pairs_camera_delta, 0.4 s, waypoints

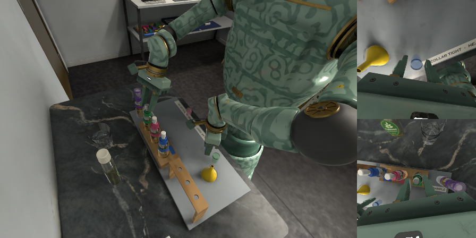R -113 -50 642, -30 82 48, -75 -51 41, 32. L 115 107 685, -6 67 74, 19 -72 67, 45. Base. Camera 607, 6 -67 -74

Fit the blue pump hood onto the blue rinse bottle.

R: position x=+0 y=+0 z=+0 | L: position x=+1 y=+1 z=+0 rotation rx=+0.0 ry=+0.0 rz=+0.0 grip=-35 | base forward=+0 left=+0 turn_left=+0.0
